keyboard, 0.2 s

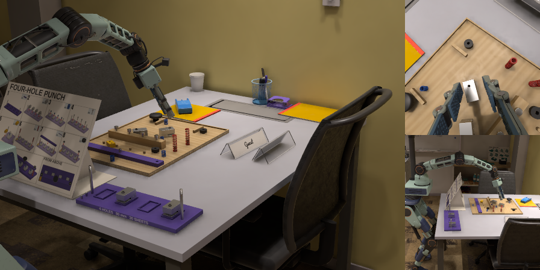R -142 649 2062, 41 90 16, 36 0 -93, 43. Base. Camera 762, -1 34 94, 100 2 0

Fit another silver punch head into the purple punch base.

> a9 f16 w4
